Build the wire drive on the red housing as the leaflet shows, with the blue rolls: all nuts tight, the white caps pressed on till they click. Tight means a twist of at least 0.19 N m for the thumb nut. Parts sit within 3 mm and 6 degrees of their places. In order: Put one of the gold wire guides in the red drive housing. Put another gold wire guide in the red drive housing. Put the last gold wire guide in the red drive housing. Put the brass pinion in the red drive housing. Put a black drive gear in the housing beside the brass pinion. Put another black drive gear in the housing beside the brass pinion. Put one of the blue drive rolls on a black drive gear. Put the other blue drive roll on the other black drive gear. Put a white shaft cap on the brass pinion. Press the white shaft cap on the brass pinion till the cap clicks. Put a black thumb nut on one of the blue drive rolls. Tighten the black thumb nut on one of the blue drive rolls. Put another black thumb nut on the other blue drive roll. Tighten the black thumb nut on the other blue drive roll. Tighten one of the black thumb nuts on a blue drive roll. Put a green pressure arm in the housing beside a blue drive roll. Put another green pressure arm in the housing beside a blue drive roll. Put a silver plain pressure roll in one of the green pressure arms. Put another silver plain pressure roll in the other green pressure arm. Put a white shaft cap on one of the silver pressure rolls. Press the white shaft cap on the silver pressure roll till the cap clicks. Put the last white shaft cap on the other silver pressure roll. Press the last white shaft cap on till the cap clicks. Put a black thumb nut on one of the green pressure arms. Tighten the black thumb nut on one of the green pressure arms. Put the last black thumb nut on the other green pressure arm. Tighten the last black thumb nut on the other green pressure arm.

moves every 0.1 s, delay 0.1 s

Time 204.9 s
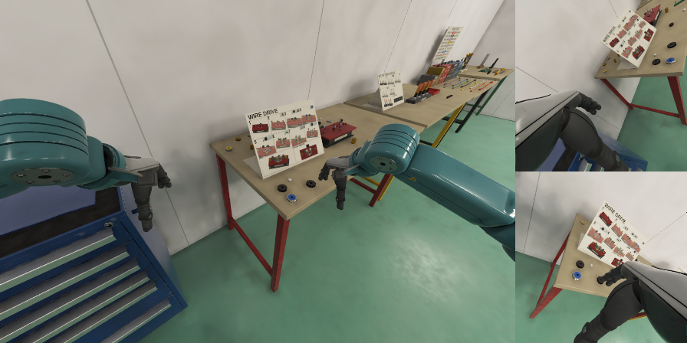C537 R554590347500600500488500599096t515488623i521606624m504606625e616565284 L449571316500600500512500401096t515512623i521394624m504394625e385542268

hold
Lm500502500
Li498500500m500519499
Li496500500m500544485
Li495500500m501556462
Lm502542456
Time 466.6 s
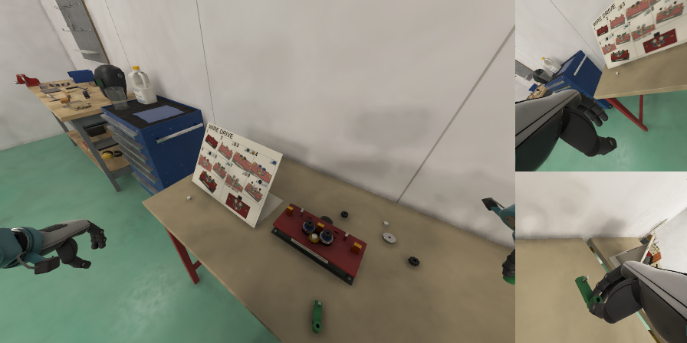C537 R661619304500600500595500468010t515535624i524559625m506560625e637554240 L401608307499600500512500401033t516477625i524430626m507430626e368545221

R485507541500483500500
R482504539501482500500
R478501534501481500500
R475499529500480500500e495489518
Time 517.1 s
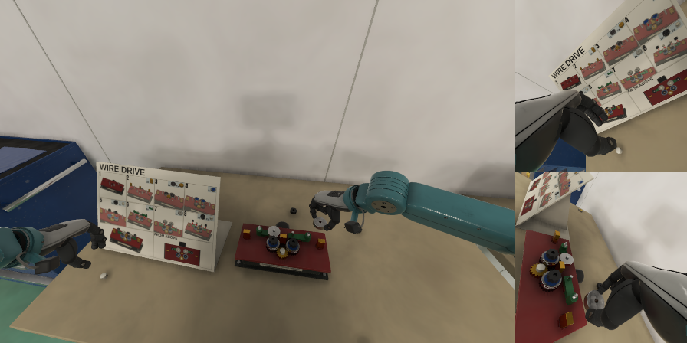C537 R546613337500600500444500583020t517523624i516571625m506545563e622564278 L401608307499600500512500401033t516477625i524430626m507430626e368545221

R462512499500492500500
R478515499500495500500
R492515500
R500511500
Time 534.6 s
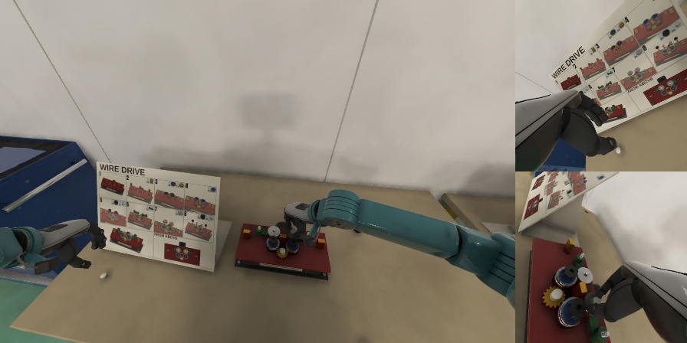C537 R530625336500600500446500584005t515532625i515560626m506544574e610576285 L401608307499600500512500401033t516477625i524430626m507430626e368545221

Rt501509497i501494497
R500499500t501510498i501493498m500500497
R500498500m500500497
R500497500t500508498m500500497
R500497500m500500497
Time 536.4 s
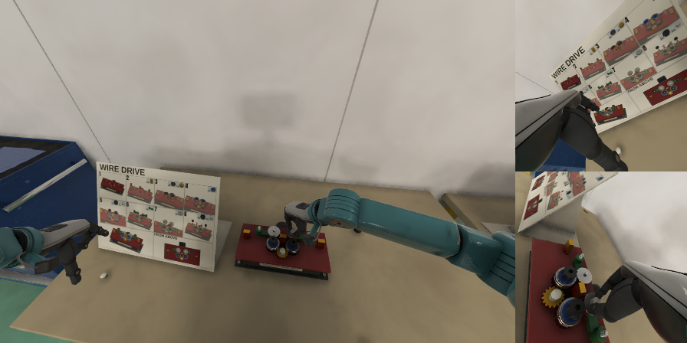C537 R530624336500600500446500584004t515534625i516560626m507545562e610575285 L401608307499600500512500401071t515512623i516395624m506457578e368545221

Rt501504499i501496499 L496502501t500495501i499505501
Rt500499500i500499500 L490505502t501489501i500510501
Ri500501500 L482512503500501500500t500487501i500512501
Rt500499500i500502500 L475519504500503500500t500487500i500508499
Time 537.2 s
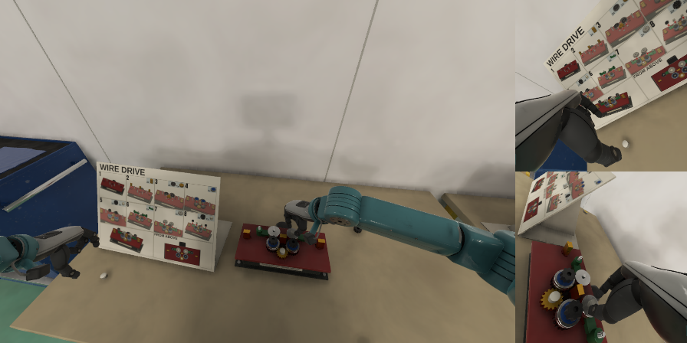C537 R530621336500600500446500584008t515531625i516563626m507545562e610574286 L389620310500600499507500400041t515491624i515415625m506456574e368546221

R535478495500508500500m500497506 L495532500501502500500t500490500i500512500
R545483494500511500500t500501500m500500505 L499523500t500491500i500511500
R551489493500513500500m500500503e532475471 L500513500t500492500i500505500
R553492493499514500500m500500502 L501506500t500498500i500504500
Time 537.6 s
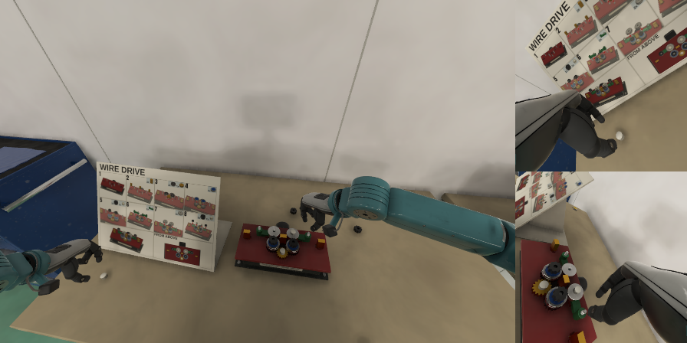C537 R543612335500600501456499590009t515529625i516564626m507543568e620568279 L385633310500600500504500400020t515478624i515430626m506456574e368550224

R553494493499514500500m500500502 Lt500497500
R553496493500514500500m500500502 L500500500t500496499i500507499m500500499
R552497493500513499500m500500502 Lt500499500i500501500m500501500
R549498493500511499500m500500502 Lt500499500m500501500
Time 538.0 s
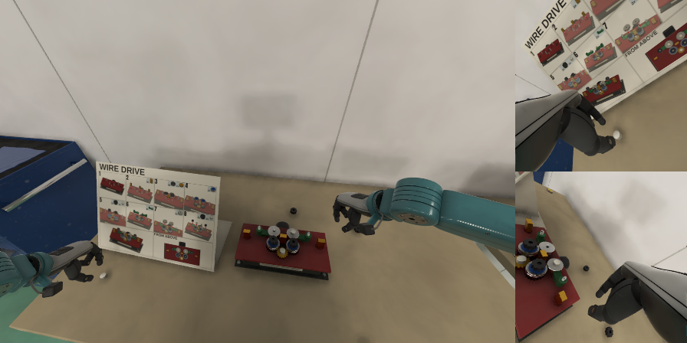C537 R565609332500600501475499597009t515530625i516564626m507543571e631556265 L386635310500600500504500400013t515473624i515434625m506456574e368551225

R541499494499508500500m500500502 Lm500500501
R530499496500505500500m499500502
R518499498500503500500
hold
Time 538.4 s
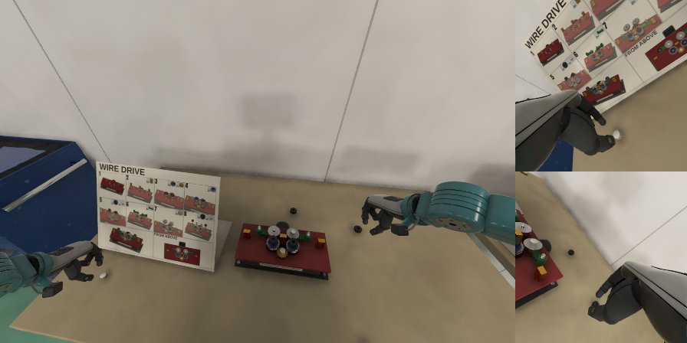C537 R582608330500600501487499599008t515530625i516564626m507543573e636546254 L386635310500600500504500400012t515473624i515434626m506457575e368551225

hold
hold
R500500500
L500501501
L500506502
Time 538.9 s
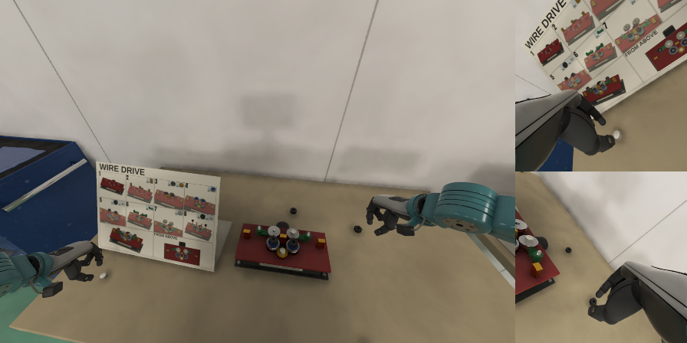C537 R584608330500600500488500599008t515530625i516564626m506543574e637545253 L386635310500600500504500400012t515473624i515434626m506457575e368551225

L499512502
L499517502
L500520501
L500518500
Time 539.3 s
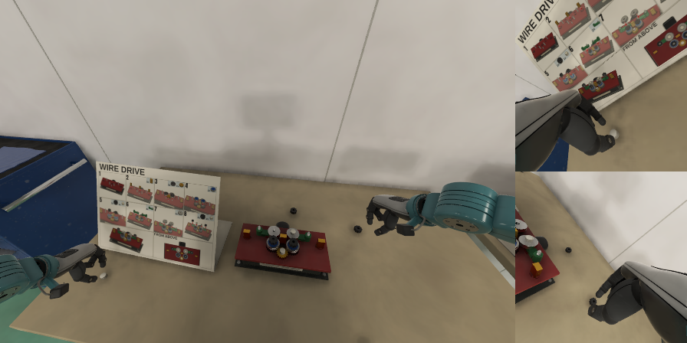C537 R584608330500600500488500599008t515530625i516564626m506543574e637545253 L385640311500600500504500400012t515473624i515434626m506457575e369553227

L501514500
L500507500
hold
L500500500
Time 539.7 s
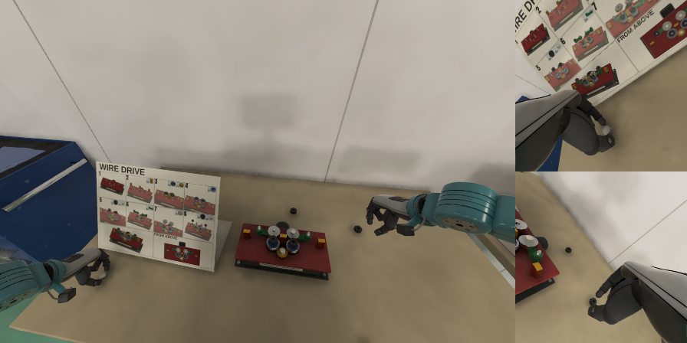C537 R584608330500600500488500599008t515530625i516564626m506543574e637545253 L385645311500600500504500400012t515473624i515434626m506457575e369556229

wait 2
Lt500495500i500505500
hold
Lt500495500i500506500
Lt500496500i501506500
Lt500496500i501506500
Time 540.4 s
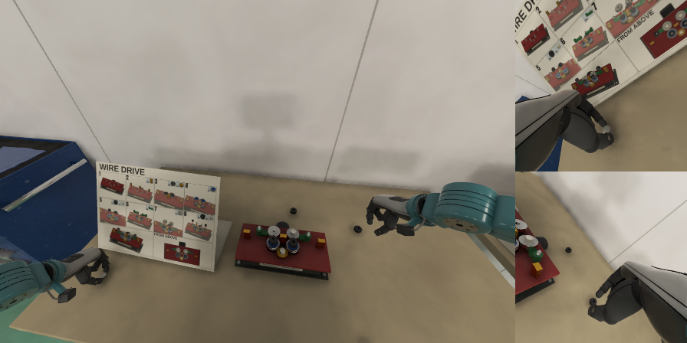C537 R584608330500600500488500599008t515530625i516564626m506543574e637545253 L385645311500600500504500400006t515468624i515438626m506457575e369556229

Lt500498499i500504499m500500499
Lt501493498i501507497m500500497
Lt501492497i501507497
L500495500t501490497i502508497m500500497
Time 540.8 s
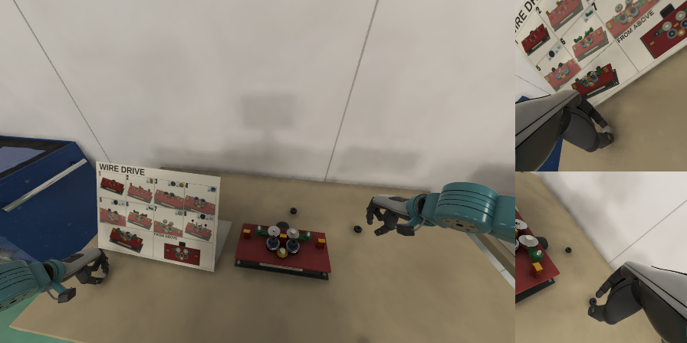C537 R584608330500600500488500599008t515530625i516564626m506543574e637545253 L385645311500600500504500400004t515468624i516441626m506456574e369556229

L501486500i501508498m500500497
L506475499500502500500m500500497
L515466496500504500500m500500497
L528464494500506500500
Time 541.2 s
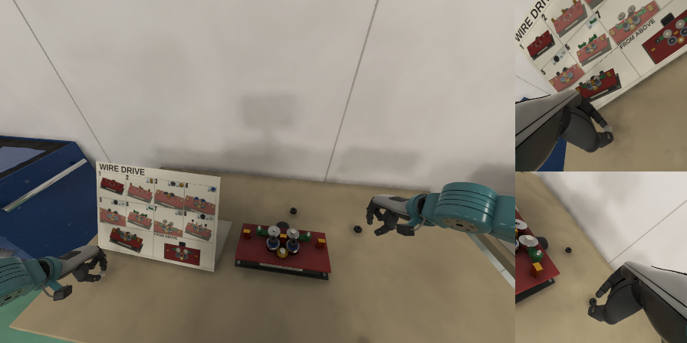C537 R584608330500600500488500599008t515530625i516564626m506543574e637545253 L386639311500600500503500400003t516467624i516440626m507456570e369553227

L539467493500507500500t500492498i501509497m500500497
L546474494499508500500
L550479496499509499500
L552483498500509499500m500500497
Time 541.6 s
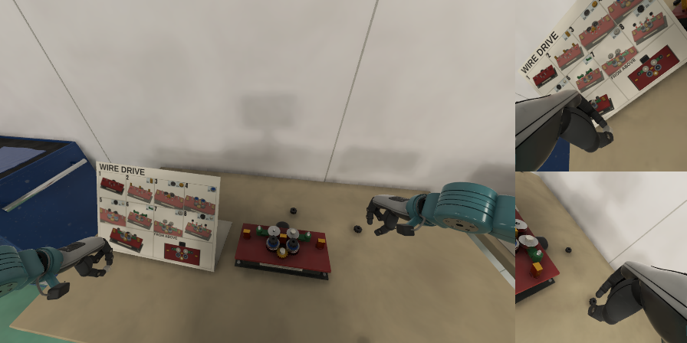C537 R584608330500600500488500599008t515530625i516564626m506543574e637545253 L401626308499600500494500400003t515467624i516441626m507456567e368550224

L553485500500510500500e503507522
L554487502500511500500
L554488504500511500500m500499498
L554491505500511499500
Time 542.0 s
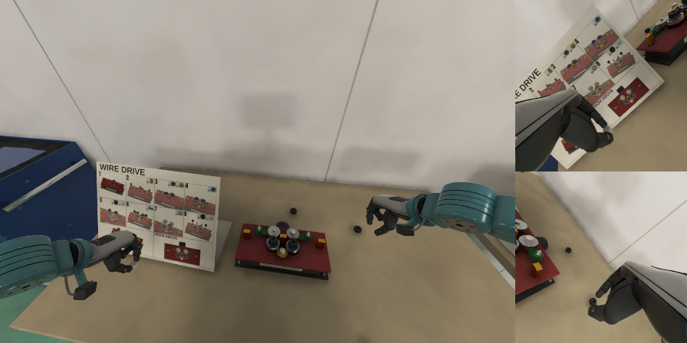C537 R584609330500600500488500599008t515530625i516564626m506543574e637545253 L423619308500600500479500402004t515467624i516441626m507456564e369553233

L554491507500511499500
L554492508500512500500
L554493510500512500500e522512545
L553495512500512500500
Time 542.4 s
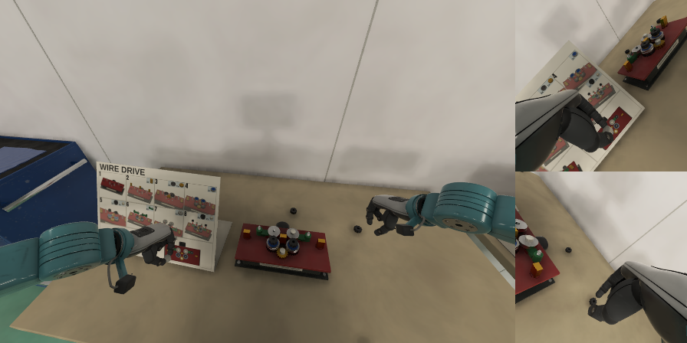C537 R584609330500600500488500599008t515530625i516564626m506543574e637545253 L446616311500600500464500407004t515467624i516441626m507455563e375560249

L553495513500512500500
L553496515500511499500
L553496517500511499500
L552497517500511500500
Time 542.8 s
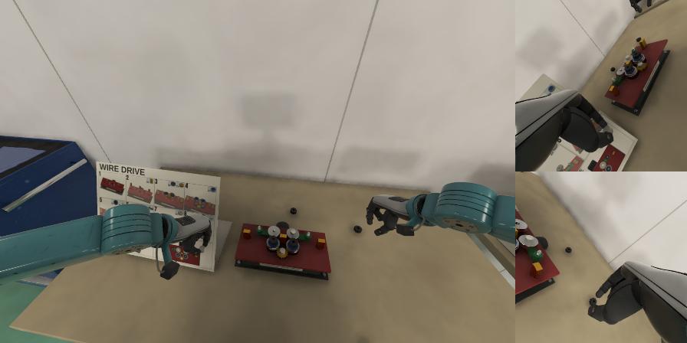C537 R584609330500600500488500599008t515530625i516564626m506543574e637545253 L468614317500600500448500414004t515467624i516441626m507455563e387564267

L551498519500510500500e540501534
L551499520500510499500e542499531
L550500521501509499500e544499527
L550502523501508500500
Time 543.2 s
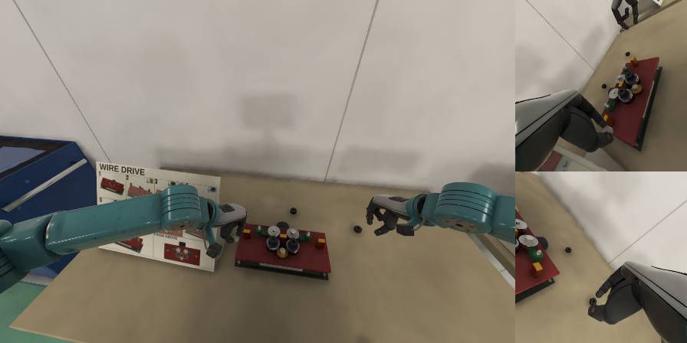C537 R584609330500600500488500599008t515530625i516564626m506543574e637545253 L489613325500600499436499423004t515467624i516441626m507455563e404565282

L548504524501508500500
L543507523501507499500
L534511520501505499500
R500500500 L522514514
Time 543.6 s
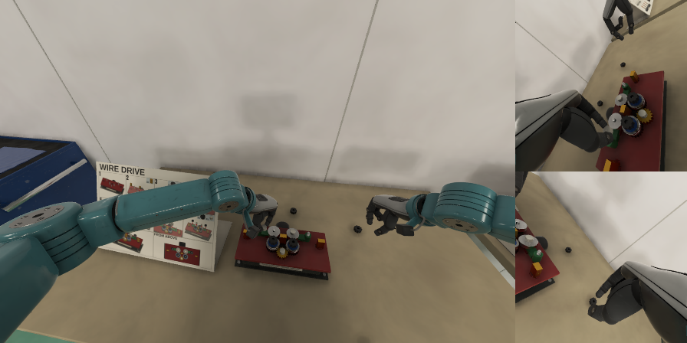C537 R584609330500600500488500599008t515530625i516564626m506543574e637545253 L509614334500600500428500431004t515467624i516441626m507455563e423565291

L510516507
L502513502
L500507500
L499503500500500500500
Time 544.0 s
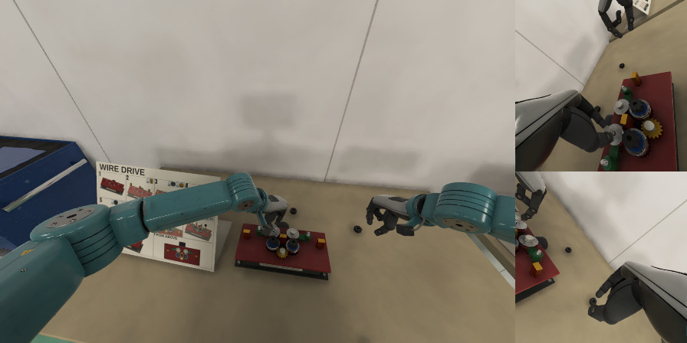C537 R584609330500600500488500599008t515530625i516564626m506543574e637545253 L515620338500600500426500433004t515467624i516441626m507455563e431568292

hold
hold
Lt502492498
hold
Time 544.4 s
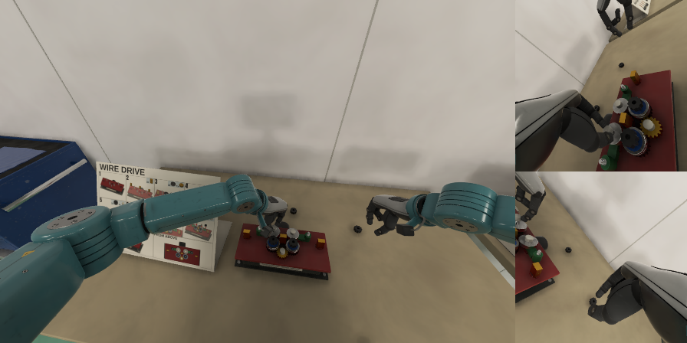C537 R584609330500600500488500599008t515530625i516564626m506543574e637545253 L515621338500600500426500433004t515467624i516441626m507455563e431569292

hold
L500501500
L501503500
L501505500
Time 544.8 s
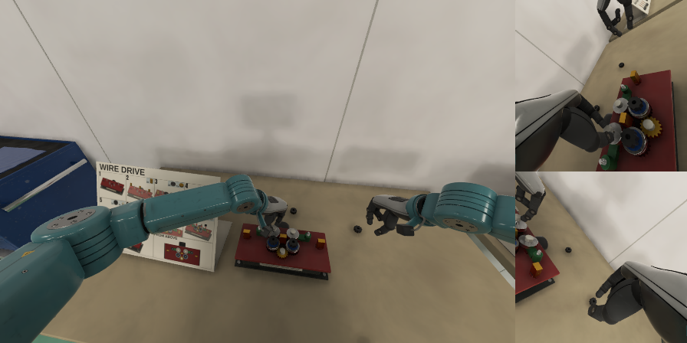C537 R584609330500600500488500599008t515530625i516564626m506543574e637545253 L515621338500600500426500433004t516467624i516441626m507455563e431569291

L500505500t500492498i501507498
L500505500t500495499i501504499m500500501
L500506500m500501503
L500506500m500501504
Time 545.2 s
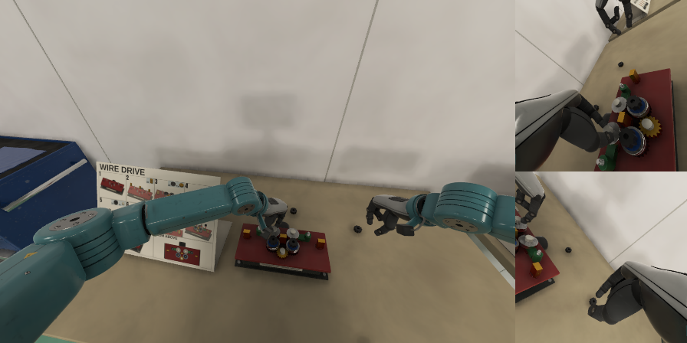C537 R584609330500600500488500599008t515530625i516564626m506543574e637545253 L515622338500600500426500433004t516468624i516441626m507455563e431570291

Lt500493498i501505498
Li501506498m500500501
hold
Lm500500499
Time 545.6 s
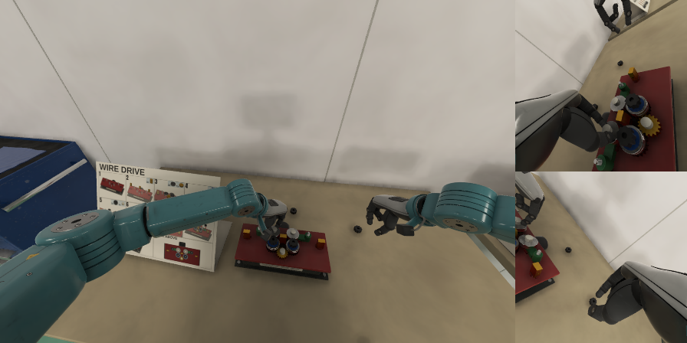C537 R584609330500600500488500599008t515530625i516564626m506543574e637545253 L515624338500600500426500433003t516466624i516441625m507456567e431570291

Lt500497499i500503499
L500499500t501500500i500501500m500500501
Lt500501500i500499500m500500501
Lt500502500i500498500
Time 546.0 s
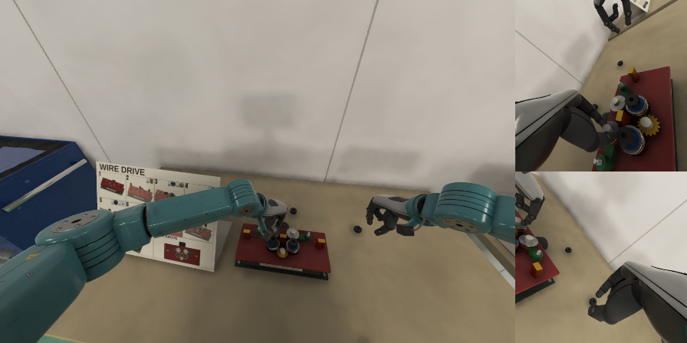C537 R584609330500600500488500599008t515530625i516564626m506543574e637545253 L515624338500600500426500433004t516467624i516440626m507456566e431570291

Lt500502500i500498500
Lt500503500i500497500
Lt500503500i500496500m500500501
L500499500m500500502
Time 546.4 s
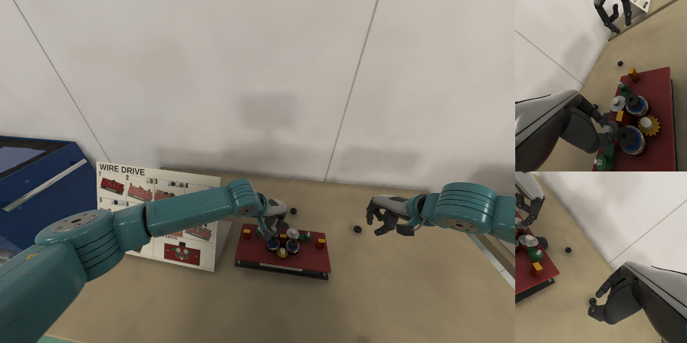C537 R584609330500600500488500599008t515530625i516564626m506543574e637545253 L515624338500600500426500433007t516469624i516438626m507456567e431570291

L500497500t499502500i499498500m499499503
L500494500i499499500m499499503
L501493500m500500502
L501493500m500500502
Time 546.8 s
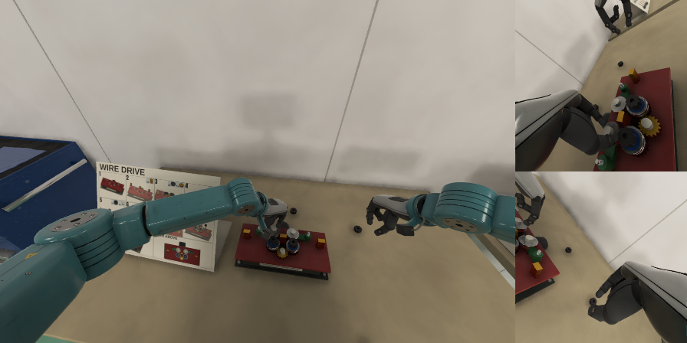C537 R584609330500600500488500599008t515530625i516564626m506543574e637545253 L515623338500600500426500433012t515472624i515435626m506455570e431570291

L501495500m500500502
Lm500500502
Lm500500502
hold
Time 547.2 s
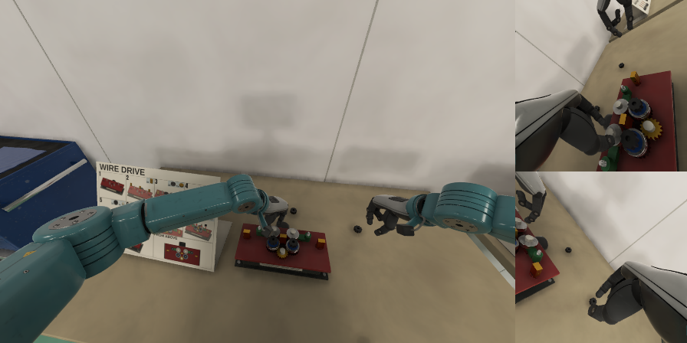C537 R584609330500600500488500599008t515530625i516564626m506543574e637545253 L516621338500600500426500433012t515472624i515434626m506456573e431569292

hold
Lt500495500i500506500m500501501
hold
Li501506500
Lt500496500i501507500
Lt500496500i501506500
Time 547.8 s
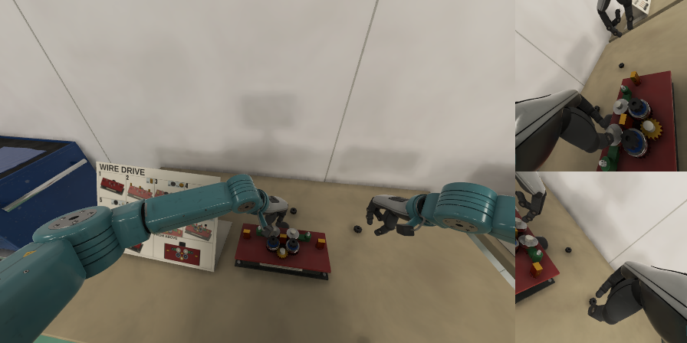C537 R584609330500600500488500599008t515530625i516564626m506543574e637545253 L516621338500600500426500433005t515468624i516440626m506457574e431569292

Lt500496500i501507500
Lt500496500i501506499
Lt500496500
L500501500t500496500
